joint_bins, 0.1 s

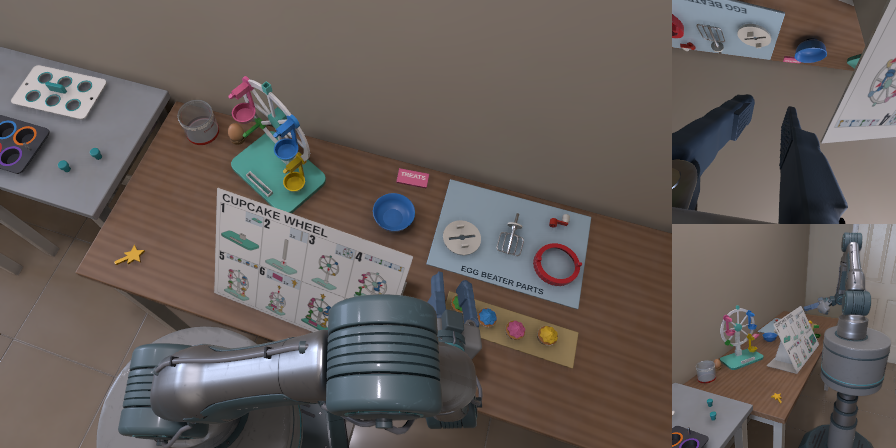R joints 69 41 126 -91 -69 29, 401 -329 229, 89 27 -36, -19 95 25, 38. Torso joints 248. Base. Camera 41 -287 1161, 39 19 -90, 37 -93 -3

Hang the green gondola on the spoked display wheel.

135 133 124 117 132 122 107 128 128 128 128
